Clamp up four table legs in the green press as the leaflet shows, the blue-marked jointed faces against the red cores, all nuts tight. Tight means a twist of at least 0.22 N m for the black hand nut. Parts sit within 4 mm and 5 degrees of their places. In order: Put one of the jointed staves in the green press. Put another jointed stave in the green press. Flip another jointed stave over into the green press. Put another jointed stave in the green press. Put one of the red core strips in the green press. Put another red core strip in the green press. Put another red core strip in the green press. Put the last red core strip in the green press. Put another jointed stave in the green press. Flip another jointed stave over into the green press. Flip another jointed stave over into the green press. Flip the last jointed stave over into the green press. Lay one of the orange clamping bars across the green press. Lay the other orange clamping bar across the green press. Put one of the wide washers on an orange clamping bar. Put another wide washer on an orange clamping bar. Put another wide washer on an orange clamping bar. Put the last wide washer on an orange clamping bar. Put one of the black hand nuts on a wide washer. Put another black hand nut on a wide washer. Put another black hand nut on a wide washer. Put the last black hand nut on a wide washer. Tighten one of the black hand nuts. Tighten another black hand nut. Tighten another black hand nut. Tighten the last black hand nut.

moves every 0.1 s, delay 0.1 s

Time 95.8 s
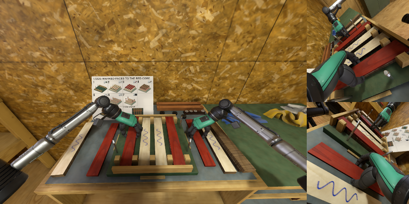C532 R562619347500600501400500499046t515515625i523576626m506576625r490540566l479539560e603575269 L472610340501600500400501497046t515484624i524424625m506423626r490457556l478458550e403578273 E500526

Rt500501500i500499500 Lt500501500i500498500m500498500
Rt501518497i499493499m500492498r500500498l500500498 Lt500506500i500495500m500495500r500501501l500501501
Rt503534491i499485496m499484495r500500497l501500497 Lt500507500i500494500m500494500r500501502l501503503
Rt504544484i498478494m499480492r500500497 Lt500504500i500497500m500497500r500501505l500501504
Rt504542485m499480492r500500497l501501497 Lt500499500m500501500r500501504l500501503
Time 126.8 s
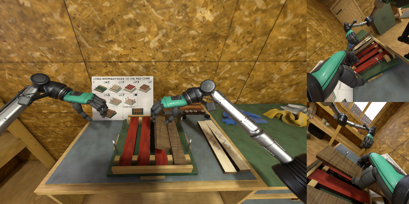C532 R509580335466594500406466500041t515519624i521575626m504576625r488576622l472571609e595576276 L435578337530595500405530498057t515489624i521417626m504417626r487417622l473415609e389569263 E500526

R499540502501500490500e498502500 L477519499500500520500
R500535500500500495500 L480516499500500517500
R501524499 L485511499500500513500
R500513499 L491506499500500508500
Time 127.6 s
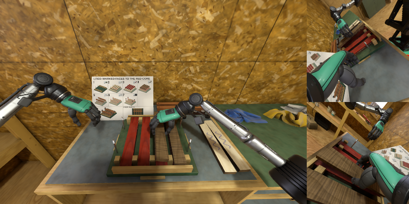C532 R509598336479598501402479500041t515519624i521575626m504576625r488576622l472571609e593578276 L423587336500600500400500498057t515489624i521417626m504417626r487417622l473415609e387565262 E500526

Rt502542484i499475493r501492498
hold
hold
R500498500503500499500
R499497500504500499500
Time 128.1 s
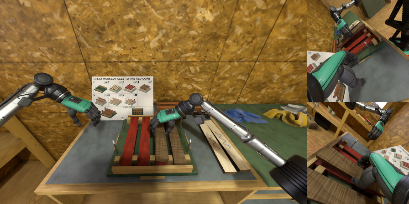C532 R509597336479598502402479500041t515519624i521575626m504576625r488576622l472571609e594578276 L423587336500600500400500498057t515489624i521417626m504417626r487417622l473415609e387565262 E500526

R499501500503500499500
R499507500
R500511500
R500510500
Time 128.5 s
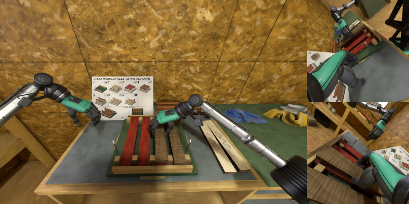C532 R508599336480598504402480499041t515519624i521575626m504576625r488576622l472571609e594578276 L423587336500600500400500498057t515489624i521417626m504417626r487417622l473415609e387565263 E500526

R503506500
R505502500501500499500
R502502500502500493500
R499505499503500487500
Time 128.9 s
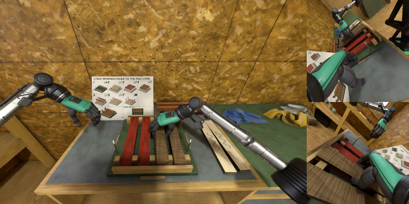C532 R509602336481598505402481499041t515519624i521576626m504576625r488576622l472571609e594579275 L423587336500600500400500498057t515489624i521417626m504417626r487417622l473415609e387565262 E500526

R498505498503500487500
R499504497502501490500
R500504498499501495500
R500503499498500498500
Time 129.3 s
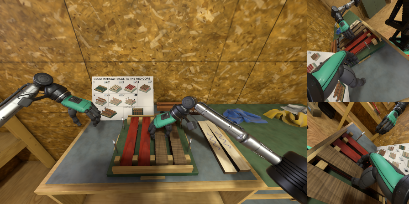C532 R508604335497600507400497499041t515519624i521575626m504576625r488576622l472571609e592576278 L423587336500600500400500498057t515489624i521417626m504417626r487417622l473415609e387565262 E500526

R501502500498500499500
hold
R501500500499500500500
hold
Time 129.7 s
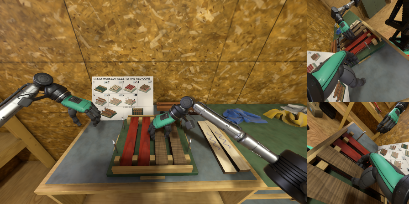C532 R508605335497600505400497499041t515519624i521575626m504576625r488576622l472571609e591576279 L423587336500600500400500498057t515489624i521417626m504417626r487417622l473415609e387565262 E500526

Rt503542484r500493498
hold
R501500500t502533490i500481495m500489497r500495499
Rt500512498i500493499m500496499r500498500
Rt500499500i500501500m500501500r501500500l500501500
Rt500499500i500501500m500501500r500501500l500502500
Rt500499500i500501500m500502500r500502500l500503500
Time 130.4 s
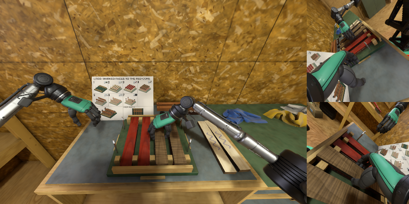C532 R508605336497600504400497499045t515517624i521577626m504578625r488577622l472572609e591577279 L423587336500600500400500498057t515489624i521417626m504417626r487417622l473415609e387565263 E500526

Rt500498500i500502500m500502500r500502500l500503500
Rt500494500i500505500m500505500r500505500l500507500
Rt500493500i500507500m500506500r500506500l501507500
Rt500496500i500504500m500504500r500504500l501506500
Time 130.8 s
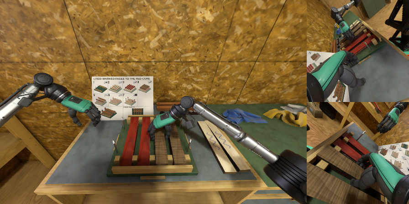C532 R508605336497600504400497499056t515512624i521583626m504583625r488583622l472579609e591577279 L423587336500600500400500498057t515489624i521417626m504417626r487417622l473415609e387565262 E500526

Rt500499500i500499500m500500499r500500499l500505500
R500498500t500501500m500497500r500498500
R500490499l500502500
R502479499
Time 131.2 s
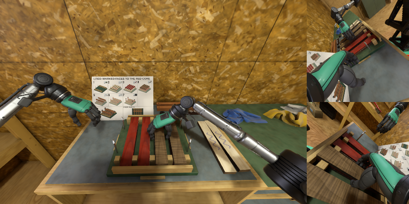C532 R509604336497600504400497499056t515511624i521582626m504582625r488583622l472584609e591576279 L423587336500600500400500498057t515489624i521417626m504417626r487417622l473415609e387565263 E500526

R509466499
R518460499
R533468498499500500500
R547481497
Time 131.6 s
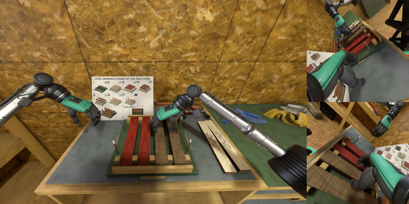C532 R513591335497600505400497499055t515512624i521582626m504581625r488582622l472584609e593572280 L423587336500600500400500498057t515489624i521417626m504417626r487417622l473415609e387565262 E500526

R555493497e531492479
R557498497499500501500e531492476
R557500497
R557500497
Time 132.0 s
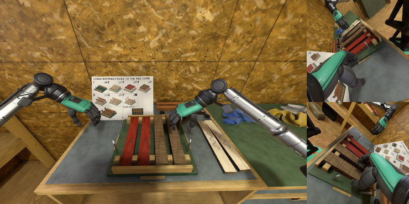C532 R535588334496600504400496499055t515512624i521582626m504581625r488582622l472584609e604569272 L423587336500600500400500498057t515489624i521417626m504417626r487417622l473415609e386565262 E500526

R556501497498501500500
R556501497
R557501497
R556503497499500500500
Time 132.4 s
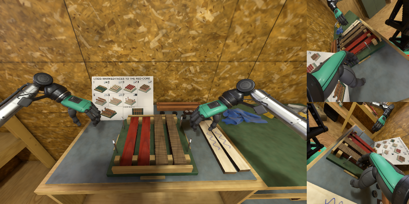C532 R559588332495600503400495501055t515512624i521582626m504581625r488582622l472584609e614566262 L423587336500600500400500498057t515489624i521417626m504417626r487417622l473415609e387565262 E500526

R550513497
R542526497499500500500
R527538498e506501487
R512542499500500500500
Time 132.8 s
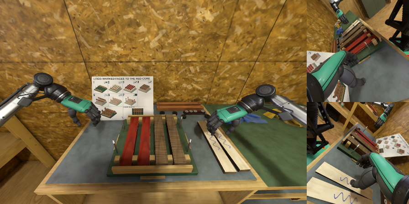C532 R579597331495600502400495501055t515512624i521582626m504581625r488582622l472584609e619564254 L423587336500600500400500498057t515489624i521417626m504417626r487417622l473415609e386565263 E500526

R503534500
R500522500
R500510500
hold
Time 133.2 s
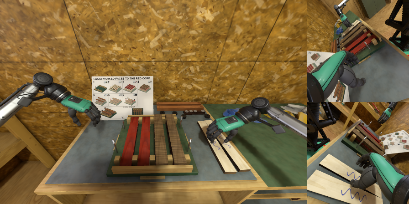C532 R580608331495600502400495501055t515512624i521582626m504581625r488582622l472584609e619566252 L423586336500600500400500498057t515489624i521417626m504417626r487417622l473415609e387565262 E500526

hold
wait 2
R500506499t500502500i500499500m500499500r500499500l500499500
R501512499t500509499i500496499m500497499
R501514499t500503500i500498500m500499500l500499500
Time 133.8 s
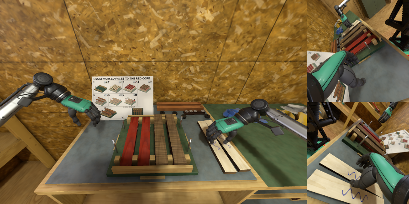C532 R580610331495600502400495501053t515513624i521581626m504581625r488582622l472584609e619566252 L423587336500600500400500498057t515489624i521417626m504417626r487417622l473415609e387565262 E500526

R501511499500500499500t500498500
R500509499i500501500
R500507500
R502504500
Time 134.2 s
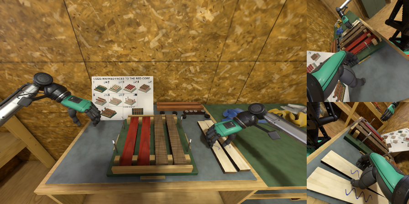C532 R581614331496600502400496501051t515514624i521580625m504580625r488581622l472583609e619568252 L423587336500600500400500498057t515489624i521417626m504417626r487417622l473415609e386565262 E500526

R506503500
R508503500
R508503500
R503503500t499495501
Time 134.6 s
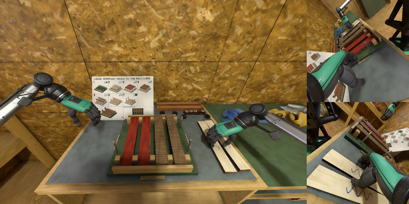C532 R583614331497600502400496501048t516517624i521580625m504580625r488581622l472583609e619568252 L423587336500600500400500498057t515489624i521417626m504417626r487417622l473415609e387565263 E500526

R498503500t499494501
R494504500t499493501
R494505500t499494500
R496508500
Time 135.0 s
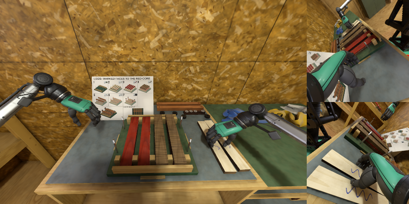C532 R581614331497600502400497501053t515512625i521580625m504580625r488581622l472583609e619568252 L423587336500600500400500498057t515489624i521417626m504417626r487417622l473415609e387565263 E500526

R498511500
R499514499t498500500
R499516499t498501500
R500516500t498503501
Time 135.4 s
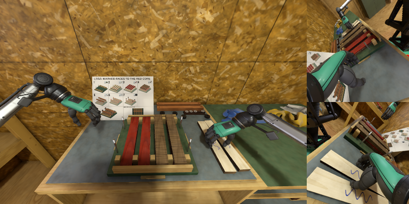C532 R581615332499600503400499501057t515508624i521580625m504580625r488581622l472583609e619568253 L424587337500600500400500498057t515489624i521417626m504417626r487417622l473415609e387565263 E500526

R501516500499500503500t499504501
Rt499506501
Rt498507501
Rt499505501i500497500m500497500r500497500l500497500
Rt500506500i500495500m500495500r500495500l500495500
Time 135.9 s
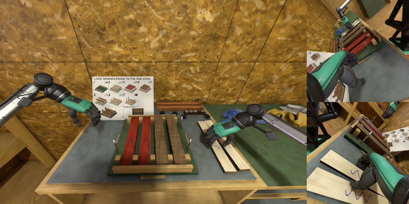C532 R581615332500600503400499502056t515509624i521580625m504580625r488581622l472583609e619568253 L424587337500600500400500498057t515489624i521417626m504417626r487417622l473415609e387565263 E500526

Ri500495500m500495500r500495500l500495500
Ri500495500m500495500r500495500l500495500
Rt500507500i500495500m500495500r500495500l500495500
Ri500495500m500495500r500495500l500495500
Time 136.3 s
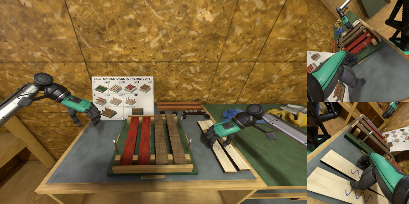C532 R581615332500600503400500502050t515510624i521574625m504574625r488576622l472577609e619568253 L424587337500600500400500498057t515489624i521417626m504417626r487417622l473415609e387565263 E500526

Ri500496500m500500499r500495500l500495500
Ri500496500m500502500r500495500l500495500
Rt500508501i500496500m500502500r500494500l500495500
Ri500498500r500494500l500495500
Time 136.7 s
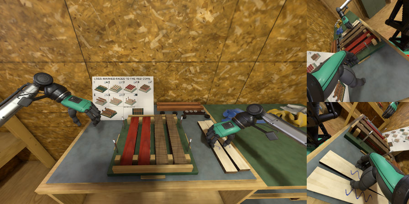C532 R581615332500600503400500501046t515510624i521569625m504573625r488569622l472570609e619568253 L424586337500600500400500498057t515489624i521417626m504417626r487417622l473415609e387565263 E500526

Ri500501500r500494500l500495500
Ri500501500r500494500l500495500
Ri500501500r500494500l500495500
Rt500509500i500496500m500498500r500504500l501503500
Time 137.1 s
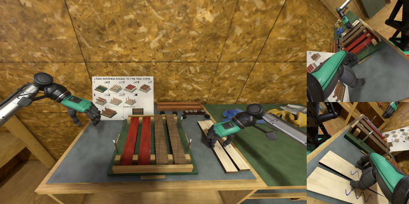C532 R581615332500600503400500501046t515510624i521569625m504574625r488561622l472564609e619568253 L424586337500600500400500498057t515489624i521417626m504417626r487417622l473415609e387565263 E500526

Rt501523497i499490497m500495498
Rt502538491i499482494m500491497r500505500
Rt504547485i499480492m500490496l500501500
Rt504544485i500485495m500490498r500498500l500498500
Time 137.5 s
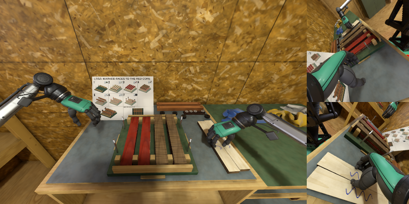C532 R582615332500600503400500502032t515516623i520558623m504568623r488565622l473566609e619568253 L423586337500600500400500498057t515489624i521417626m504417626r487417622l473415609e387565263 E500526

Rt502520492i500489497m500492500r500495500l500494500
Rt503518492i499489497m500493500r499495501l500493500
Rt504520491i499487496m500493500r499494500l500493500
Rt505522489i499486495m500494499r500494500l500494500
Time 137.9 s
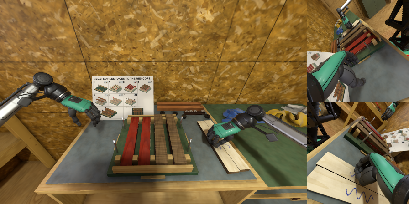C532 R580616331496600503400496501000t514543618i520549620m504556621r488559621l473561609e619569252 L424586336500600500400500498057t515489624i521417626m504417626r487417622l473415609e387565263 E500526

Rt506524488i501485494m500495499r500494500l500495500
Rt507525487i501483494m500495499l500496500
Rt507525487i499483493m501495499r500497500
Rt507526487i498483493m501494499
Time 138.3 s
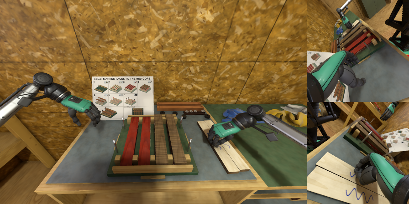C532 R580615331496600503400495501000t512544619i520547622m504552621r487552622l472554609e619569252 L424587336500600500400500498057t515489624i521417626m504417626r487417622l473415609e387565263 E500526

Rt508526486i498483492m501493497
Rt508526486i498484492m500491497
R502501501500500500500t508525486
hold
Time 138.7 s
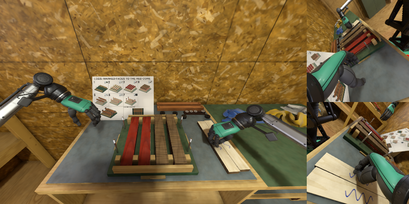C532 R580615332495600503400495501000t512547619i521543622m504552623r487551622l472553609e619569252 L424587336500600500400500498057t515489624i521417626m504417626r487417622l473415609e387565263 E500526

Rt507525485i499486492m501490496
hold
R500502500t507525484
Rt507523485i501487493m501491496
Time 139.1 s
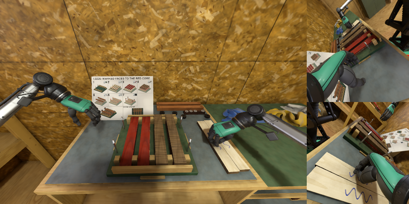C532 R580615331495600503400495501000t511548619i520544622m504552624r487551622l472553609e618569252 L423586336500600500400500498057t515489624i521417626m504417626r487417622l473415609e386565263 E500526

Rt505516490i501491496m500494498e497506500
Rt504509495i503495499m500496500e494514500
Rt504501498i505501501m500499500e490520501
Rt503494501i505505502m500501501e488523501
